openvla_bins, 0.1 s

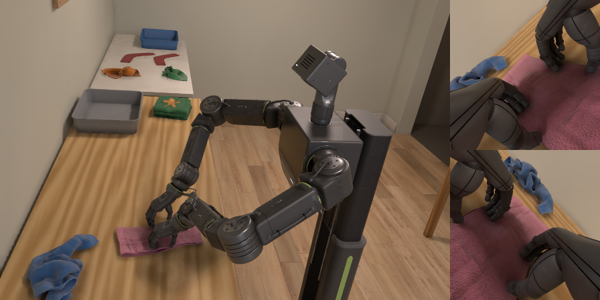R -229 263 1518, -8 92 38, -88 11 -46, 40, tips 13 13 105, 18 66 106, 4 66 106, -11 66 102, -23 68 92. L -206 313 1427, -13 84 52, 99 13 2, 40, tips 12 -13 104, 17 -66 105, 3 -65 105, -10 -66 102, -23 -68 92. Base. Camera 964, 10 -89 -46

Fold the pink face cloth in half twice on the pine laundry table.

127 128 128 128 125 126 129 128 128 128 128 128 128 128 128 128 128 128 128 128 128 128 129 128 128 128 125 126 129 128 128 128 128 128 128 128 128 128 128 128 128 128 128 128 128 128 128
